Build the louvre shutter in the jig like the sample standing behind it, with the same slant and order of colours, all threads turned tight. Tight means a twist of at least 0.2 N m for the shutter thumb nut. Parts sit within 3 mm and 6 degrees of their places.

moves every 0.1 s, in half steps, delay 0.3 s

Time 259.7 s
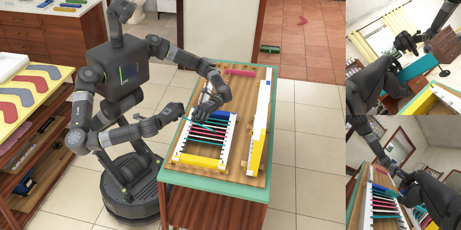C539 R504729539544573552545432558026t515527624i523567626m506567625r490540566l478539560e400728495 L524741535454571447546570554023t516480607i517428608m506455563r490457556l478458550e544730647

hold
R506510513
R513522522499500497500
R517530528
R516528525
R513524522501500498500
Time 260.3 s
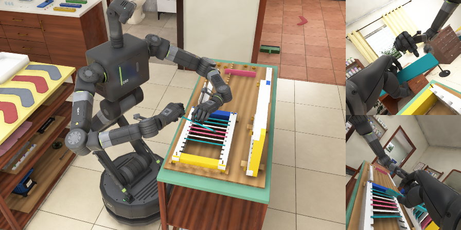C539 R504731540544573552545432558026t515527624i523567626m506567625r490540566l478539560e400728495 L524741535454571447546570554023t516480607i517428608m506455563r490457556l478458550e544730647

R511518517
hold
R500502504
hold
hold
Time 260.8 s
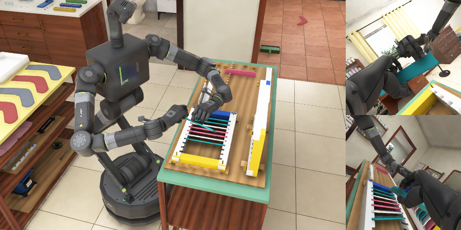C539 R508737545545573552543431558026t515527624i523567626m506567625r490540566l478539560e403733497 L524741535454571447546570554023t516480607i517428608m506455563r490457556l478458550e544730647

Rt500504500i500494499m500496500
hold
Rt500504500i500494500m500495500
Rt500503500i500496500m500495500
Rt500503500i500496500m500495500
Rt500503500i500495500m500495500
Rt500504500i500496500m500495500
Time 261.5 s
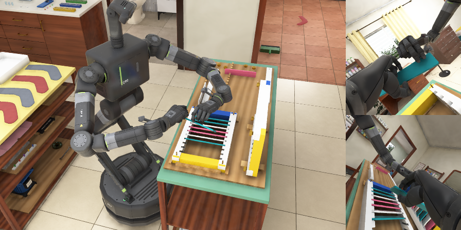C539 R508737546545573552543431558017t515530624i524561625m506563625r490540566l478539560e403733497 L524741535454571447546570554023t516480607i517428608m506455563r490457556l478458550e544730647

Rt500504500i500495500m500495500
Rt500504500i500495500m500495500
Rt500499500i500495500m500495500
Rt501505499i499498499m500498499l501500499
Rt501512496i499497498m500497497r500500497l501500497
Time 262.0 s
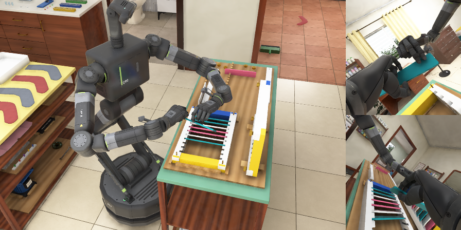C539 R508737546545573552543431558006t515535624i524555625m506556625r490540566l478539560e403733497 L524741535454571447546570554023t516480607i517428608m506455563r490457556l478458550e544730647

Rt502519493i498496497m499495496
Rt502516494i499494497r500500497
Ri498492497m499492497r500500497l501500498
Rl501500498
Rr500500497l500500498
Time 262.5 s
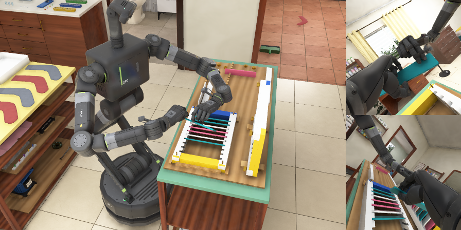C539 R508737546545573552543431558003t515536624i524554625m506554625r490540564l479539557e403733497 L524741535454571447546571554023t516480607i517428608m506455563r490457556l478458550e544730647

Rr500500497l500500498
hold
Rr500501497l500501498
hold
Lt501495499i501505498
Rt501515495r499501499l500501498 Lt500498500i500502500
Lt500501500i500499500
Lt500501500i500498500
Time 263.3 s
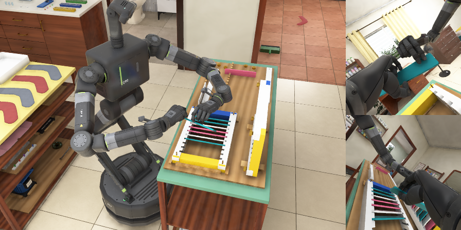C539 R508737546545573552543431558002t515536624i523553625m506554625r490540558l479540553e403733497 L524741535454571447546571554023t516480607i517428608m506455563r490457556l478458550e544730647

Rm500493496r500502499 Lt499502500i500497500
Lt499503500i499496500m500500501r500500501l500500501
Lt499504500i499496500m500501504r500502503l501502502
Lm500500506r500503504l501502505
Lt500501500m500500506r500501505l500501503
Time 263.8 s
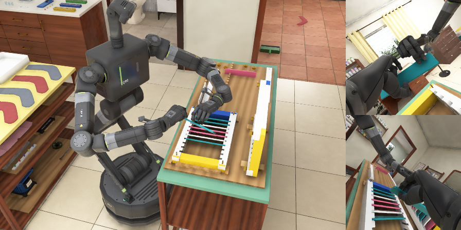C539 R508738546545573552543431558002t515536624i523553625m506553625r490542556l478541551e403733497 L524741535454571447546571554025t516481607i517426608m506455563r490457556l478458550e544730647

Lm500500506r500500504l500501502
Lm500501505r500500502l500501504
Lr500500502
Lm500500502r500500502
Lr500500502l501500502
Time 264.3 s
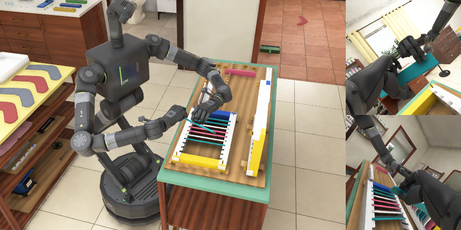C539 R508737546545573552543431558002t515536624i523553625m507553625r490543556l478541551e403733497 L524741535454571447546570554030t516485607i516422608m506456570r490459562l478460555e544730647

Lr500500502
Lr500500502
L503490508
L513476518
L523458530
L530448539
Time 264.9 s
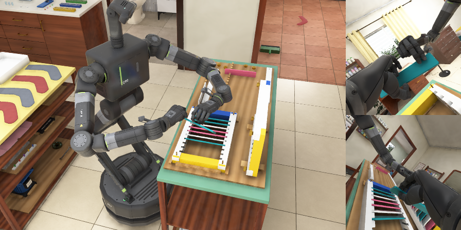C539 R508737546545573552543431558002t515536624i523553625m507553625r490543556l478541551e403733497 L524741536454571447546570554030t516484607i516422608m506456574r490460566l479461559e544730647

L530450539e513472528
L526458533e511474521
L516472521
L507484509
hold
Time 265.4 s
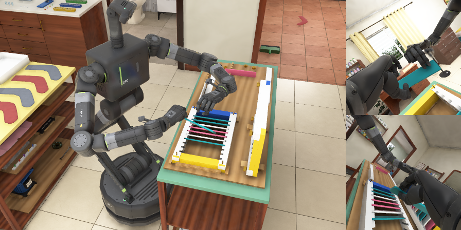C539 R508738546545573552543431558002t515536624i523553625m507553625r490543556l478541551e403733497 L531732543454571447546570554030t516484607i516422608m506456574r490460566l479461559e546725652

hold
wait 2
Lt501501503i500496505m500500504
Lt502508512i501488514m499498521
L497498501t501518516i503479516m499477542
Lt497524512i505478510m500445545
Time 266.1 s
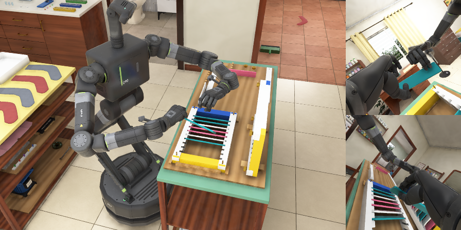C539 R508737546545573552543431558002t515536624i523553625m507553625r490543556l478541551e403733497 L532729545454571447546571554030t516484607i516422608m506456574r490460566l479461559e547723654

Lt499518504i506486502m501447528
Lt499510500i505496500m501460508
Lt500504499i503499500m501482500
hold
hold
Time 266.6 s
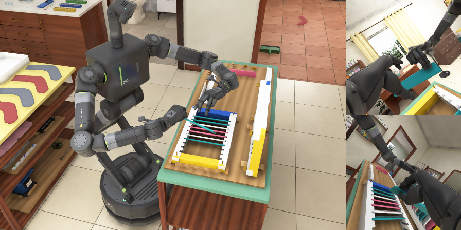C539 R508737546545573552543431558002t515536624i523553625m507553625r490543556l478541551e403733497 L532729545454571447546571554093t515509624i521395625m506406626r490460566l479461559e547723654

hold
R498498495497506501500 L503502510501494498500
R497500486497516503500 L509504521503486497500
R496500477494526504500 L515508534507478494500
R495498473494532504500e459466484 L519510541509470493500
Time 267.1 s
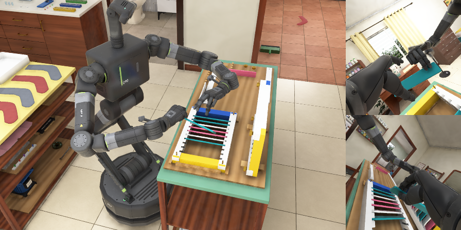C539 R508738546545573552544431558002t515536624i523553625m507553625r490543556l478541551e403733497 L532729545454571447546570554096t515512623i523394624m506393626r490460566l479461559e547723654

R495496468493538506500 L523514545511466493500
R496498466493540506500 L525516546513464494500
R496500464495540509500 L527516547515464495500
R496500464495540509500 L525514546513464494500e492452572
R498500467497536507500 L524514543513468494500e491456558
